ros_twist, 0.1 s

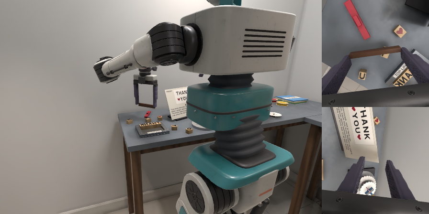R 470 -200 1069, 48 4 -88, 87 -14 47, 46. L 519 133 902, 2 0 -100, -80 -60 -2, 109. Base. Camera -398 473 1174, 86 -41 -29, -43 -90 -1

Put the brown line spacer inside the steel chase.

right_twist: {linear: {x: 0.000, y: 0.000, z: 0.000}, angular: {x: 0.00, y: 0.00, z: 0.00}}
right_gripper: {position: 0.046}
left_twist: {linear: {x: -0.224, y: -0.110, z: 0.017}, angular: {x: 0.00, y: -0.03, z: 1.00}}
left_gripper: {position: 0.102}
cmd_vel: {linear: {x: 0.000, y: 0.000}, angular: {z: 0.00}}
